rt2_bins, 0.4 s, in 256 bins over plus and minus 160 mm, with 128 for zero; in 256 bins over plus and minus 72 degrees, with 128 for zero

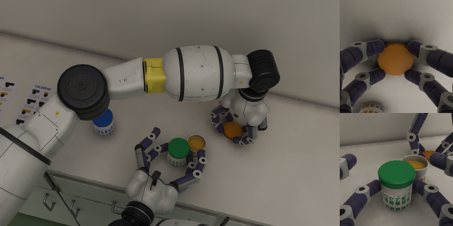R 673 202 80, 94 27 -21, 27 -96 0, 130, tips 30 -84 235, 29 72 234, -29 42 241, -29 -41 240. L 899 131 23, 0 0 -100, 9 -100 0, 39, tips 29 31 234, 29 -34 234, -29 -34 234, -29 29 233. Camera 263 -56 1110, 41 31 -86, 68 -73 6

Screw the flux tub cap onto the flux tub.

0 123 160 144 128 128 132 91 128 128 128 128 128 128 128 128 128 128 128 128 128 128 128 128 128 128 224 128 128 128 128 128 128 128 128 128 128 128 128
